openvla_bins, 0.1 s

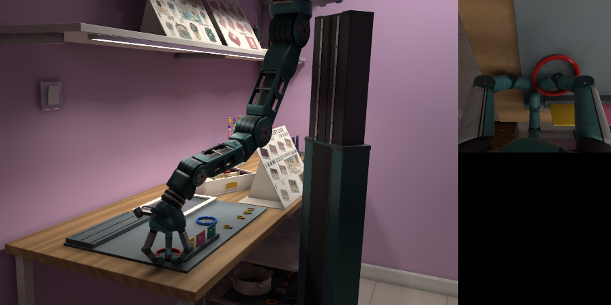R -157 283 1146, -2 99 17, 81 -8 58, 18, tips 0 -17 136, 15 9 137, -15 9 136. Base. Camera 489, 2 -98 -17

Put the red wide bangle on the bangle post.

128 128 128 128 128 128 16 128 128 128 128 128 128 128 128 128 128 128 128
